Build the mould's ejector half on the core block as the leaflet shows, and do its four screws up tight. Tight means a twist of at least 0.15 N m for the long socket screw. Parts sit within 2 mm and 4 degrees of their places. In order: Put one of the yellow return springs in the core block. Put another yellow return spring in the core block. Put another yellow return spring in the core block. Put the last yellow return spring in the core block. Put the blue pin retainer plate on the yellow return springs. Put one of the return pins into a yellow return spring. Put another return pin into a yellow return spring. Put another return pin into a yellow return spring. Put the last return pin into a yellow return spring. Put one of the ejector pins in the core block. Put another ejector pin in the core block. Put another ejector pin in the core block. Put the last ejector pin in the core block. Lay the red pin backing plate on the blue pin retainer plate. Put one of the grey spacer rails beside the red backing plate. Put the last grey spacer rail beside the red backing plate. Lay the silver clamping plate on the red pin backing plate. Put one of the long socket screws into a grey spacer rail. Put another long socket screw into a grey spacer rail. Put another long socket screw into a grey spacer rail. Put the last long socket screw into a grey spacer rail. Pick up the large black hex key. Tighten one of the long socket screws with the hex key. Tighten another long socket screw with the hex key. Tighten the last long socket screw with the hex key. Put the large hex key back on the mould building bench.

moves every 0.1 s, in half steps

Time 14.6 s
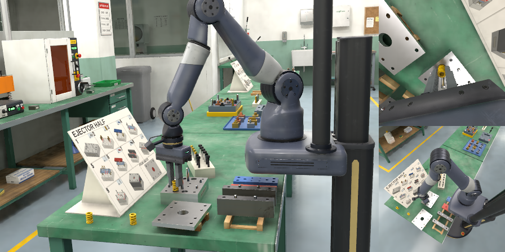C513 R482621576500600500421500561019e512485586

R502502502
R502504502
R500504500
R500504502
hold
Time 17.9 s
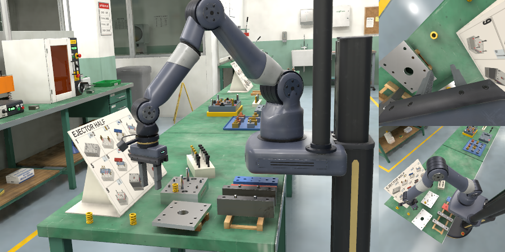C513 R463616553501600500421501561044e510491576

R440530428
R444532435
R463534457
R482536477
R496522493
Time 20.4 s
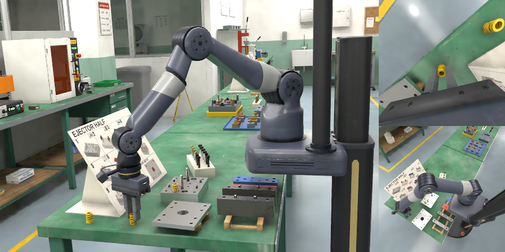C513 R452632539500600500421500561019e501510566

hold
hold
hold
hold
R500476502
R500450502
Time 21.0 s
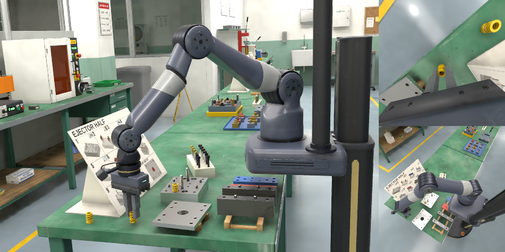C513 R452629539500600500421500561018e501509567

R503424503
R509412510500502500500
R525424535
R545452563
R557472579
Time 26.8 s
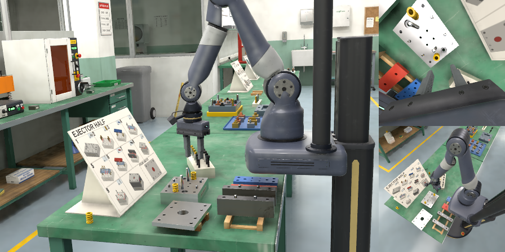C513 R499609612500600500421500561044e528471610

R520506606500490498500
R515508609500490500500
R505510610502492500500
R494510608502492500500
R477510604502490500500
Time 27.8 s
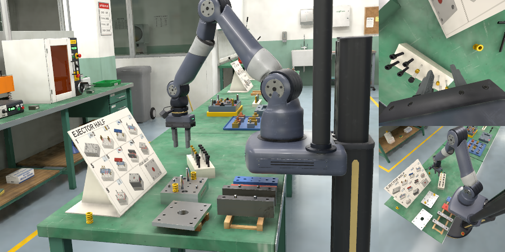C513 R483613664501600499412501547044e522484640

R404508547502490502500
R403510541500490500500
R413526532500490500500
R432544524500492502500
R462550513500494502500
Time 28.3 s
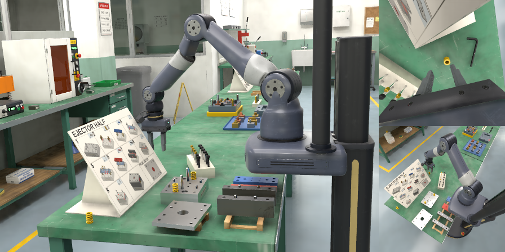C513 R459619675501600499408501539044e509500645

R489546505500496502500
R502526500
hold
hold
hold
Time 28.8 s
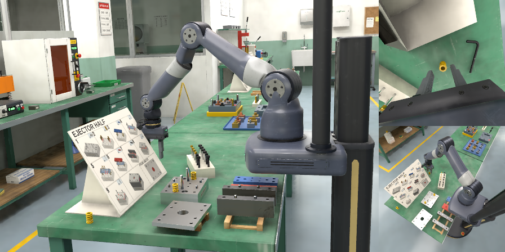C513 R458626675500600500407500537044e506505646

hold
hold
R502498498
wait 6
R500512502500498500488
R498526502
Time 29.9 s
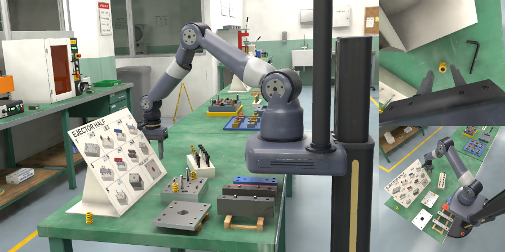C513 R457628675500600500407500537039e506506646

R498530502
R500524500
R502514500
R502502500
hold
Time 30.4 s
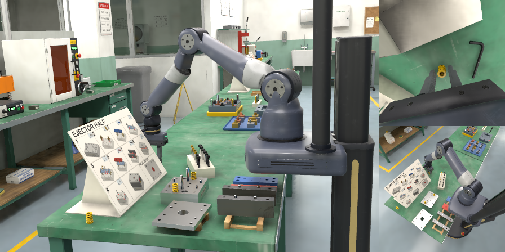C513 R457632675500600500407501536032e504510647

R502498500500500500468
hold
hold
hold
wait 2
R502474500500496502500
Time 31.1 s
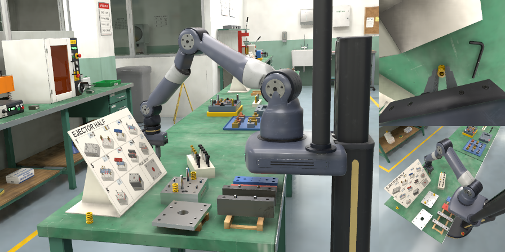C513 R457632675501600500407501536019e504510647

R502448500500492502500
R502420500500486500500
R507408496500478498500
R535420482500474500500
R566448464500472500500
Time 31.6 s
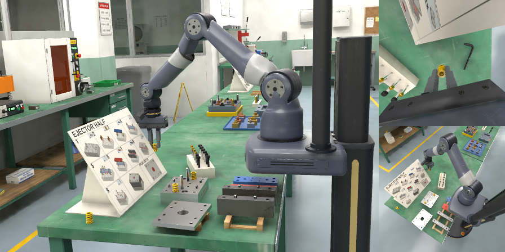C513 R460613674500600500402500521019e512495643

R584470454500472500500
R591486448500474498500
R592494444500476498500
R593494440500476500500
R588492435500476500500
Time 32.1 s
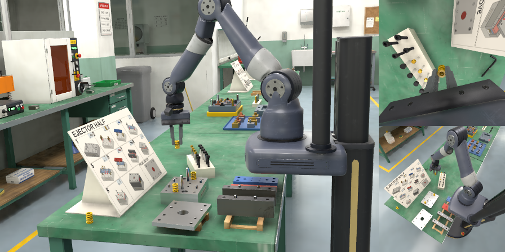C513 R484609660500600501400500496019e524480635

R583492432498476498500
R575492425498474498500
R567492417500474500500
R553492408500476500500
R539492403500476498500
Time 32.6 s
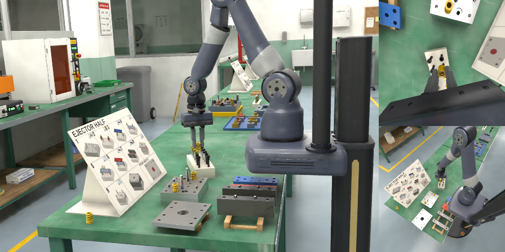C513 R503607638500600501404500473019e533471624

R524492398500474498500
R509494395498474500500
R492494395498476500500
R480494396498476500500
R470494398498476500500
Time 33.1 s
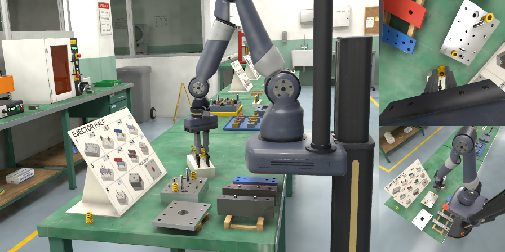C513 R505606609500600501413501450019e534468607

R463494400498476500500
R457494401498476498500
R453496402498476498500
R451500404498476500500
R453510410498476500500
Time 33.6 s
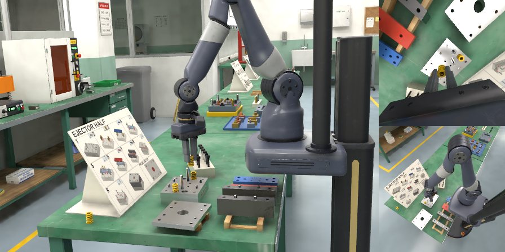C513 R495604585500600501425501433019e530471592

R468544440498480500500
R484576473498488500500
R494576493498494500500
R498554500
R500526502
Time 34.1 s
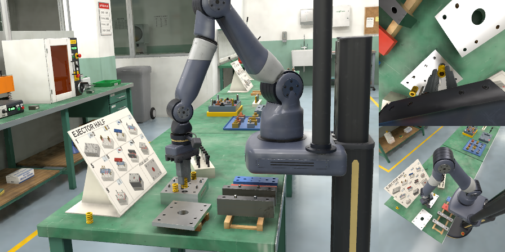C513 R489619574501600500435501424019e516482584

hold
hold
R502498502
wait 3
R501500504
hold
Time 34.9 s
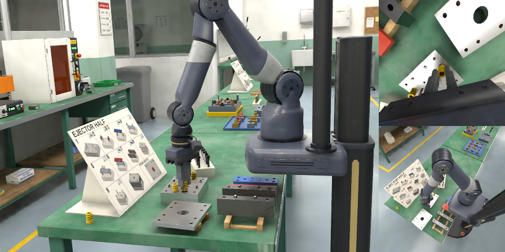C513 R489621574500600500435500424019e515483584

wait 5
R502500500
R502504500
R500506500
R500504500
R500502500
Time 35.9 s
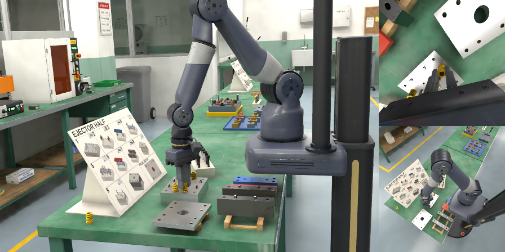C513 R489622574500600500435500424019e514484584

R500502502
hold
R502500500
hold
hold
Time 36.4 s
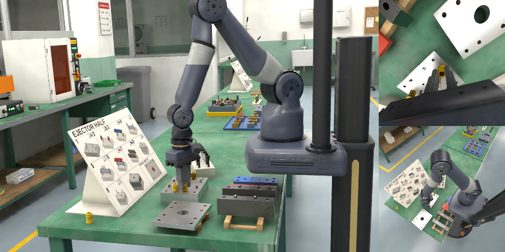C513 R489623574500600500435500424019e514485583

R503498503
hold
R500500502
R500502502
R502504502
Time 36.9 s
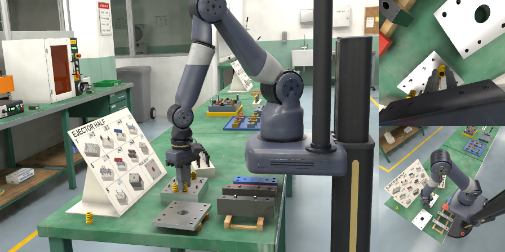C513 R489623574500600500435500424019e514485583

R502504502
hold
hold
R502500502
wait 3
R500500502500500500515
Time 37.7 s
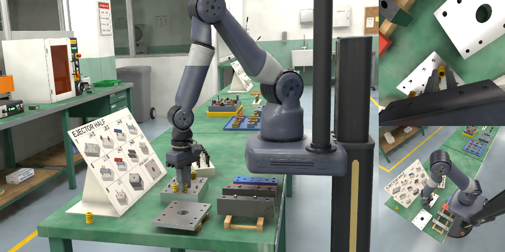C513 R489624574500600500435500424019e513485583

R500500502500500500507
hold
hold
hold
hold
R502474500
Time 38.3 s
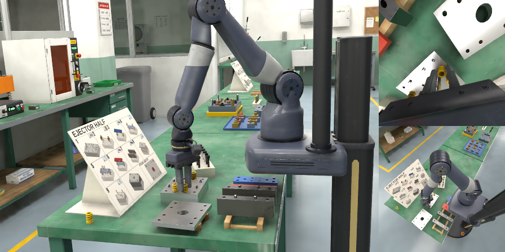C513 R489624574500600500435500424026e513485583

R502450500500502500518
R500442500500510500500
R500446500500518500500
R497460497498526500500
R494476493498534498500
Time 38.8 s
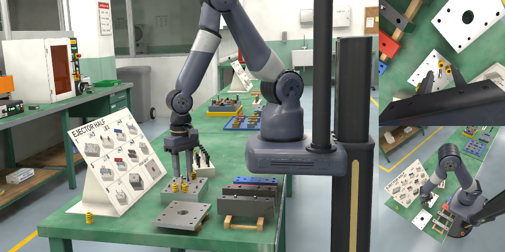C513 R489612573500600500428500431044e523477586

R491486490500538498500
R491492486500536500500
R488498482498536500500
R485500481498538498500
R483502479498538498500
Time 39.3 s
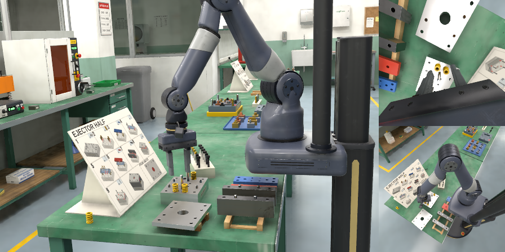C513 R485609569501600498407500463044e522477585

R482502477498536500500
R482504477498536500500
R483504479498536500500
R483504479498536500500
R483502479498536500500
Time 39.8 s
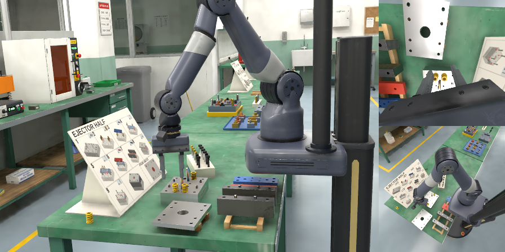C513 R480611562500600496400500497044e520480582

R481502480498538500500
R483504479498538500500
R481504480498536500500
R481502480498536500500
R481502482498536502500
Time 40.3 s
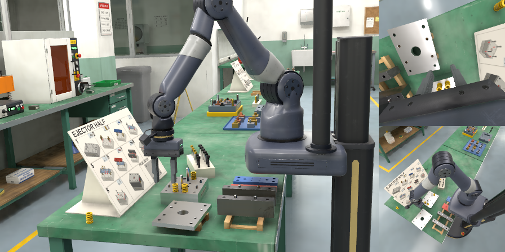C513 R475612556499600495405501533044e517483579

R479504482498536502500
R479504482498536500500
R478502483498536500500
R478502485498536502500
R478504485498536502500
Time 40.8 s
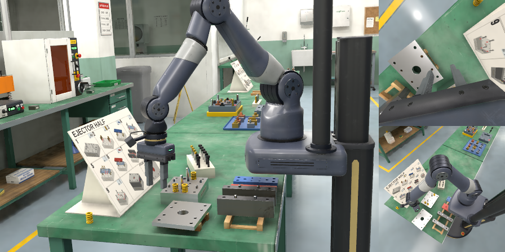C513 R469613551496600495420500560044e515486576

R478504485498536502500
R478502486498536502500
R479502488498536502500
R479502490498532500500
R488500494500518500500
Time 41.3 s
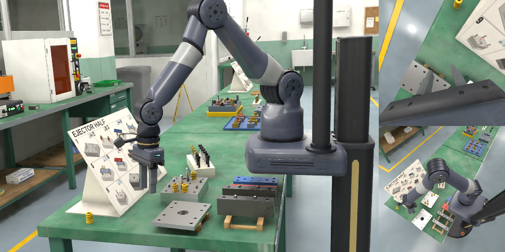C513 R463614547493600495445500584044e513489574

hold
hold
R500500502
R498500500498502500500
R491500498498514502500
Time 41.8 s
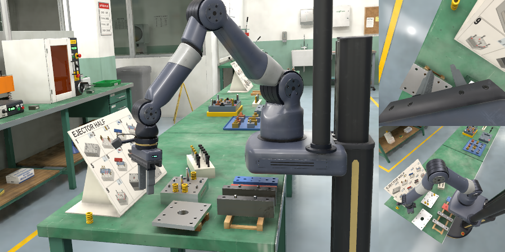C513 R462614547493600495450500587044e512490574

R484502493500526502500
R477502491500532502500
R473502490498536502500
R473504492498536502500
R474504494500536502500
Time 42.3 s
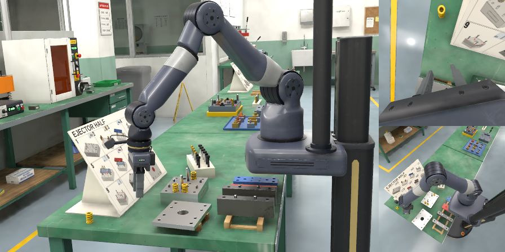C513 R455615544490600498478500597044e510494572

R474502494500538502500
R474502496500538502500
R472502496498536502500
R473504498498536502500
R473504500500536502500
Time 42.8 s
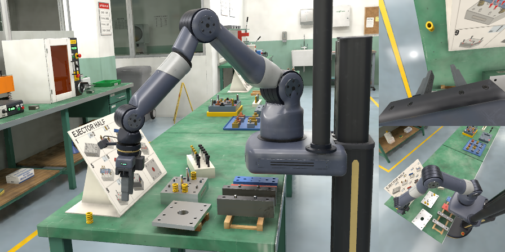C513 R447616543489599501513500599044e506499570

R473504500500536502500
R473502500501538504500
R474502502501538504500
R473502500500536502500
R474504502500536502500
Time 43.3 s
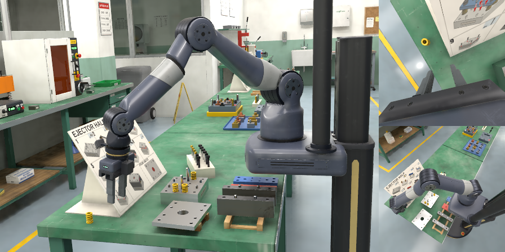C513 R439618542489599506547500588044e503505569

R472502502500536502500
R472502504500536502500
R474502504502536502500
R474504504502536502500
R472502504500538502500
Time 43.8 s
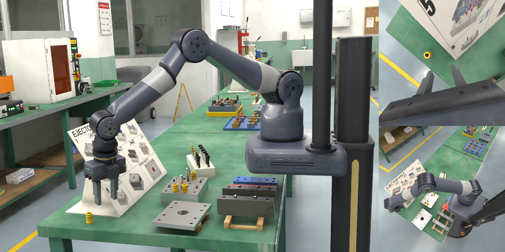C513 R432619543491599511574500567044e499513568

R473502506500538502500
R475502506502536502500
R475502506502536502500
R475502506500536502500
R475504506500536502500
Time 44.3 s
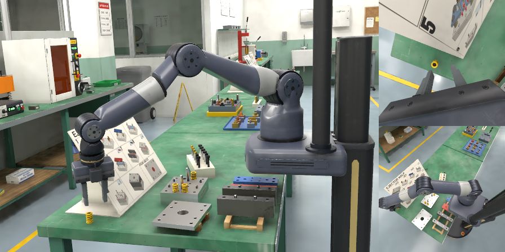C513 R425620544494599515592500540044e495523568

R477508505502536502500
R477514505502534502500
R482522504500526502500
R491526504500516502500
R497516503
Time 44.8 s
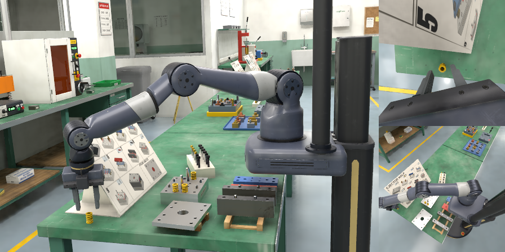C513 R418624545498599517599500512044e491537568

R500504502500502500500
hold
hold
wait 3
R504510501500500500488
R507524503
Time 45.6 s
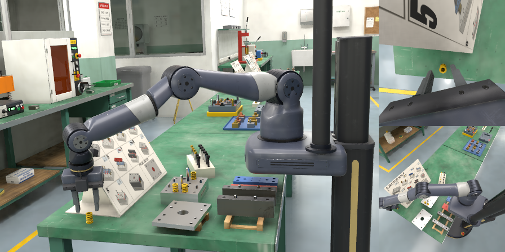C513 R418627545498598517600500510044e491538568

R507528503
R502522502
R500512500
R502504502
hold
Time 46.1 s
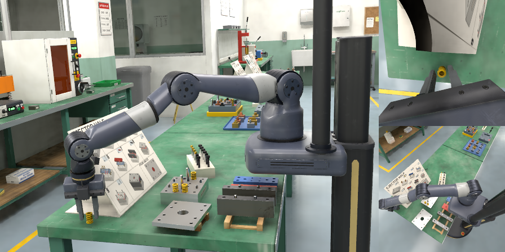C513 R418632545499598517600500510032e490542568

R502496502500500500468
R502498502
hold
hold
hold
hold
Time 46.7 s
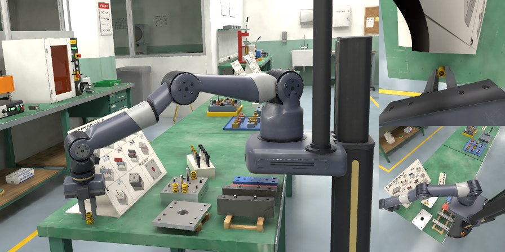C513 R418632545499598517600500510019e490542568

R502486502500494500500
R502472502500486500500
R500462500500476500500
R502462500500468500500
R506462501498464500500
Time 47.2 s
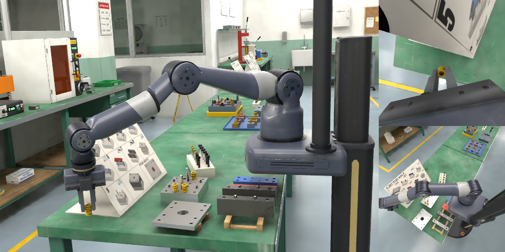C513 R419625545495598517595500530019e492534568

R513466501500464500500
R519472504500464500500
R527480502500464500500
R533484503500464500500
R537488502500464500500
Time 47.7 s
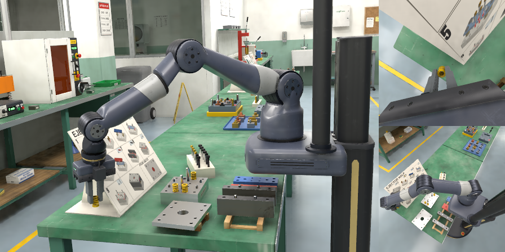C513 R425619545489598514580500561019e496519568

R540490503500464498500
R542490503500462498500
R542490503500462500500
R542490503500464500500
R540492503500464500500
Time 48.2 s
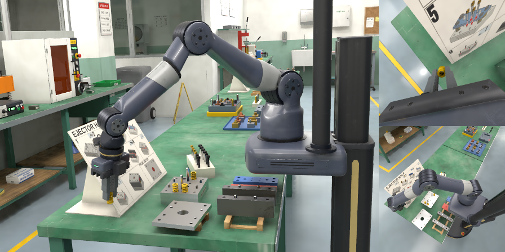C513 R436617546485598510554500584019e501507569

R540492505500464500500
R540490505500464498500
R540490505500464498500
R541490507498464500500
R541490509498464500500
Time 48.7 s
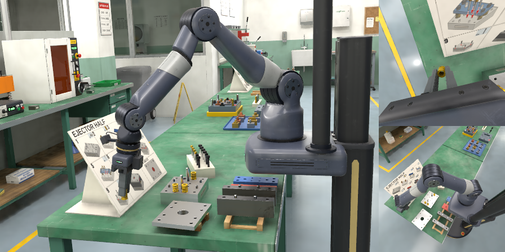C513 R446615547483598503521500598019e507497571

R539490509500464500500
R539492509500464498500
R539490509500464498500
R538490512500464500500
R538490514500464500500
